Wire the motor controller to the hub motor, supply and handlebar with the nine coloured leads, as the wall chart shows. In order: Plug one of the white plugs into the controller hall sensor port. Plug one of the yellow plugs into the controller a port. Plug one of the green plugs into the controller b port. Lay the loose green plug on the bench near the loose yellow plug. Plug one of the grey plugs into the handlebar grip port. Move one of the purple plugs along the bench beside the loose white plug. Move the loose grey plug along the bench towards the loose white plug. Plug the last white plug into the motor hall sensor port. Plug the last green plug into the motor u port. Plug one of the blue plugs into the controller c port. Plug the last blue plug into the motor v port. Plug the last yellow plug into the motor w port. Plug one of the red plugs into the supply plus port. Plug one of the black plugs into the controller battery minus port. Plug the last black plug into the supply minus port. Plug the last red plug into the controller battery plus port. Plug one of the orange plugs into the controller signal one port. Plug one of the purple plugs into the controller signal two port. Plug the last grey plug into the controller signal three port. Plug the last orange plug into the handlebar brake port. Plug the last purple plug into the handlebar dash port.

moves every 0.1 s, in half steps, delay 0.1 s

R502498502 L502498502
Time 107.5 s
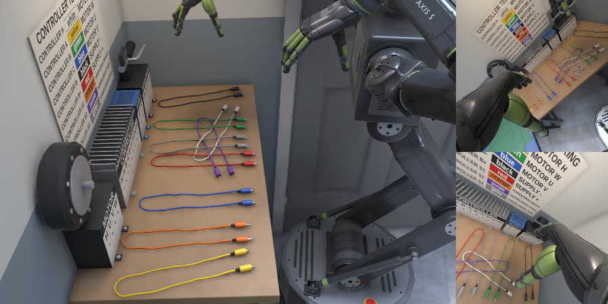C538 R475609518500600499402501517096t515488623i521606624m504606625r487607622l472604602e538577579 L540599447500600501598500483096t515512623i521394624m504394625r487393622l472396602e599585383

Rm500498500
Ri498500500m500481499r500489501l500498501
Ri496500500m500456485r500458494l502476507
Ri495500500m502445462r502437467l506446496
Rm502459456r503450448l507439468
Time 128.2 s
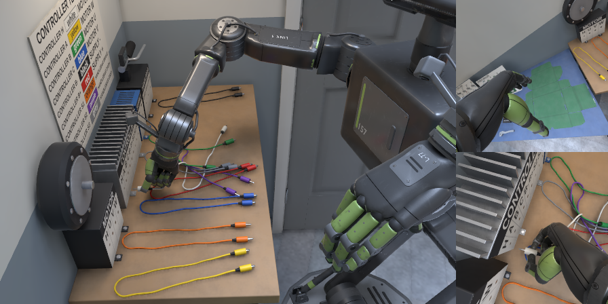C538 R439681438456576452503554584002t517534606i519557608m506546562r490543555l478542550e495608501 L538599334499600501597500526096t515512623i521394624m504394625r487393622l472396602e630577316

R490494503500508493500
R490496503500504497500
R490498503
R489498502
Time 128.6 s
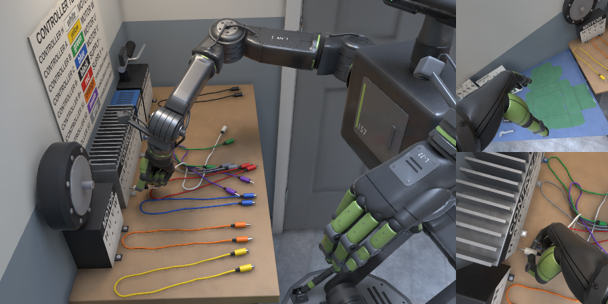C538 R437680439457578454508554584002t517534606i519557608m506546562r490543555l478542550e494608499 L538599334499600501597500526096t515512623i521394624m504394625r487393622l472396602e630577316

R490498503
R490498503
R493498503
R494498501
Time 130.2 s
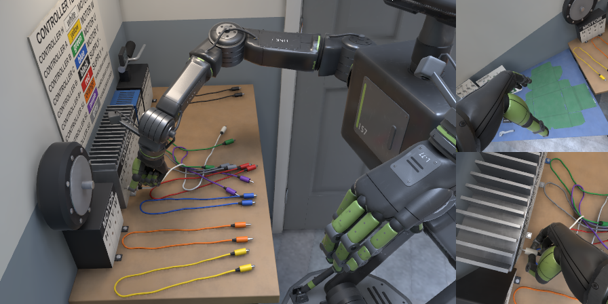C538 R433680439457579455511553584001t516535606i519557608m506546562r490543556l478541551e494609496 L539599334499600501597500526096t515512623i521394624m504394625r487393622l472396602e630577316

R496496502
hold
hold
R493498503499500502500
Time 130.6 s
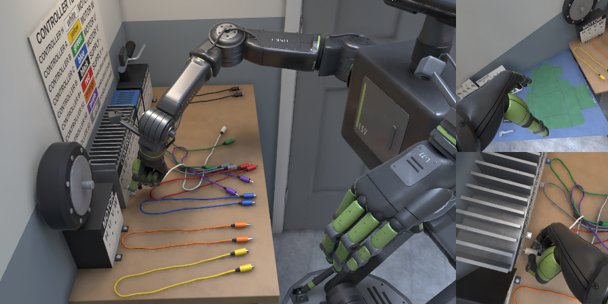C538 R433680439457579455511553584001t516535606i518557608m506546562r490543556l478541551e494609496 L539599334499600501597500526096t515512623i521394624m504394625r487393622l472396602e630577316

R489498502
R488498504
R489498502
R489496502500502500500
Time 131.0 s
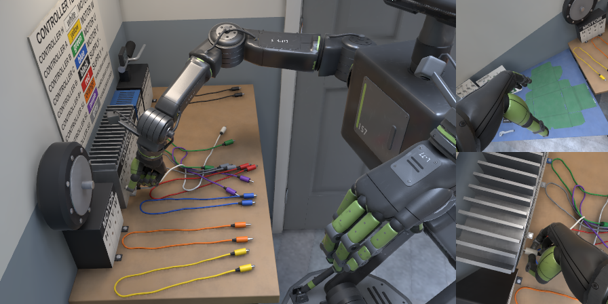C538 R432680439457578455511554584001t515535606i518557608m506546562r490543556l478541551e494610496 L539599334499600501597500526096t515512623i521394624m504394625r487393622l472396602e630577316

R486496502498504499500
R484496501500506497500
R483496500500506497500
R480496501498506499500
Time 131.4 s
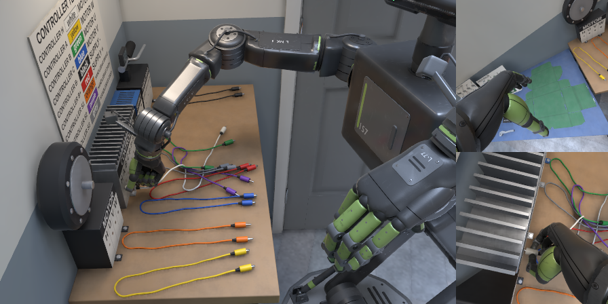C538 R431680438457579457515553583001t515535606i518557608m506546562r490543556l478541551e493610494 L539598334499600501597501526096t515512623i521394624m504394625r487393622l472396602e630577316

R478496499500504500500
R481496499501504498500
R481496499
R480496498498502499500
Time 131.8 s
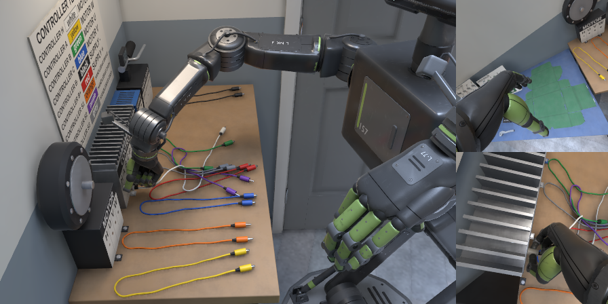C538 R430680438457580458518553583001t514536605i518557608m506546562r490543556l478541551e493611492 L539598334499600501597501526096t515512623i521394624m504394625r487393622l472396602e630577316

hold
R486496500498498503500
R492498501498494506500
R498498503500492507500
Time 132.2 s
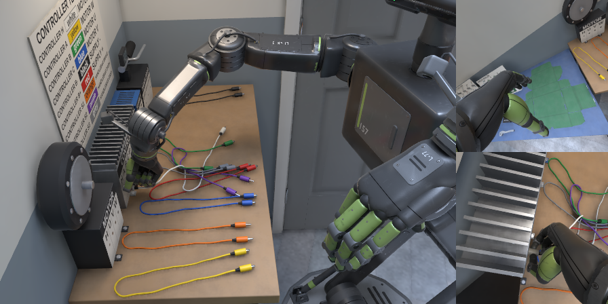C538 R430680438457579457516554583001t514536605i518557608m506546562r490543556l478541551e493610493 L539598334499600501597501526096t515512623i521394624m504394625r487393622l472396602e630577316

R502498504501492506500
R502498504
hold
hold
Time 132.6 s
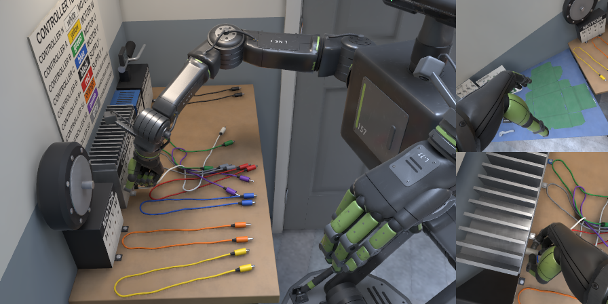C538 R431680439457579456512553584001t515535606i518557608m506546562r490543556l478541551e493610495 L538599334499600501597500526096t515512623i521394624m504394625r487393622l472396602e630577316

R500498500t505521487
R502496501t504514492i503487491m500499503r500499502l501500501
R513480509t503502499i500500498m500499506r500499503l501498506
R531462515500504500500t502492501i499510500m500498509r500498508l501498505
R557448506504524501500t501490501i499511499m500499506r500498507l501498507
R576448490510546500500t500490502i499510500
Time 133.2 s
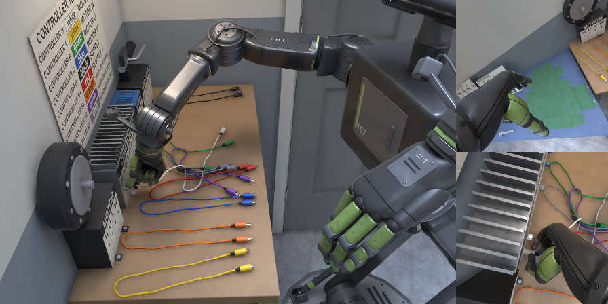C538 R434676440455579458515553583006t517532606i518563607m506543570r490541562l479539556e494605498 L538599334500600501597500526096t515512623i521394624m504394625r487393622l472396602e630578316

R577466471512560496500t500496500i499504500m500500504r500499503l500500502e496474436
R566484459513566495500l500500501e496486412
R560494454513570492500
R554496455511570491500i500499500
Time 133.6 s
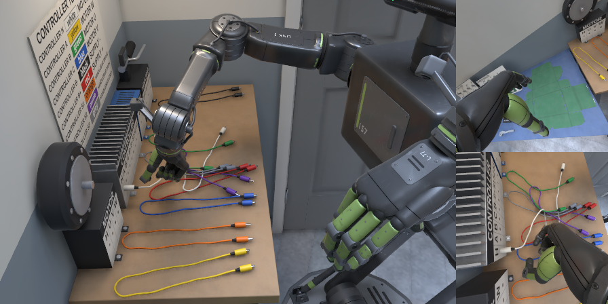C538 R449669434444582488551545573016t517525607i517569607m506543574r490540566l479539559e494602482 L539599334499600501597500526096t515512623i521394624m504394625r487393622l472396602e630577316

R550498457510568493500
R549500461509566491500
R548498460508568489500
R545498461506568487500
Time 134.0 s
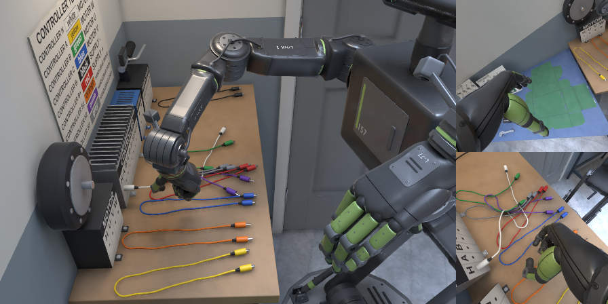C538 R460669426453586521584536540015t517525607i517568607m506543574r490540566l479539560e496607464 L538599334499600501597500526096t515512623i521394624m504394625r487393622l472396602e630577317

R542498461504566488500
R541498463501566488500e513538458
R542498466499566487500
R543500467498568486500
